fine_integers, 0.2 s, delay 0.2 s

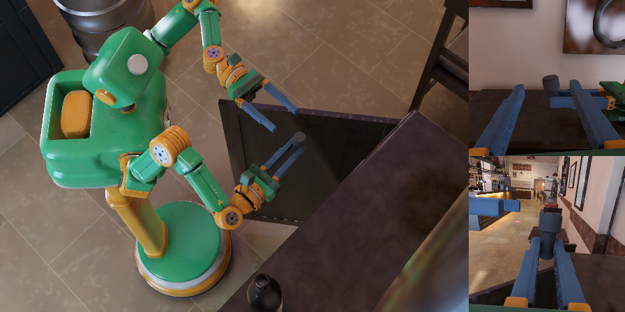R 467 -151 1393, 68 73 0, 73 -68 -2, 16. L 438 -96 1438, 69 -72 0, -72 -69 12, 60. Camera 423 -767 2712, -7 41 -91, 100 -1 -8
46667,-15099,139326,-17371,-7331,-17274,1635,43812,-9560,143754,17525,-6285,16683,6000

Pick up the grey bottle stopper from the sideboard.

45972,-14986,140103,-16714,-7518,-17602,0,44020,-9850,143901,17183,-5898,16479,6000
